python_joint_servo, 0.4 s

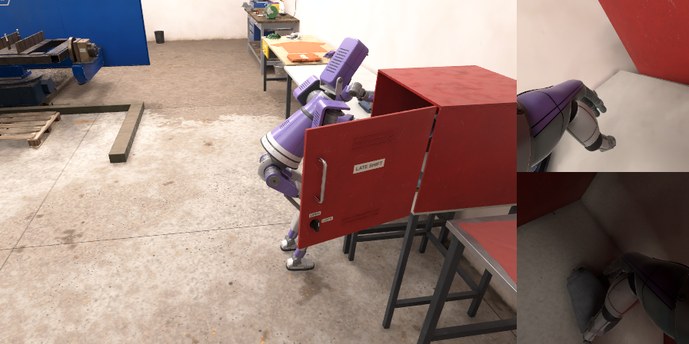R joints 117 37 -80 73 57 -78 30, 671 -256 827, -19 -26 -95, 98 1 -20, 96, tips 15 -13 123, 21 105 124, 4 106 125, -13 107 122. L joints 76 58 -28 137 40 -81 48, 520 192 927, 34 -6 -94, -93 14 -34, 47, tips 15 -16 124, 21 -78 125, 4 -78 125, -12 -78 122. Torso joints 291. Base. Camera -528 -1834 1742, 12 86 -50, 99 -14 0
right.servo_j([2.042, 0.653, -1.399, 1.267, 0.999, -1.368, 0.518])
right.gripper.move(0.096)
right.move_thumb(0.015, -0.013, 0.123)
right.move_index(0.021, 0.105, 0.124)
right.move_middle(0.004, 0.106, 0.125)
right.move_ring(-0.013, 0.107, 0.122)
left.servo_j([1.319, 1.008, -0.497, 2.399, 0.700, -1.420, 0.837])
left.gripper.move(0.047)
left.move_thumb(0.015, -0.016, 0.124)
left.move_index(0.021, -0.078, 0.125)
left.move_middle(0.004, -0.078, 0.125)
left.move_ring(-0.012, -0.078, 0.122)
torso.move(0.291)
base.move(0.000, 0.000, 0.000)

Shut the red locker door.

right.servo_j([2.054, 0.739, -1.345, 1.406, 0.974, -1.346, 0.592])
right.move_thumb(0.015, -0.012, 0.123)
right.move_index(0.021, 0.106, 0.124)
right.move_middle(0.004, 0.107, 0.125)
left.servo_j([1.320, 1.008, -0.497, 2.400, 0.699, -1.421, 0.837])
left.gripper.move(0.046)
left.move_index(0.021, -0.077, 0.125)
left.move_middle(0.004, -0.077, 0.125)
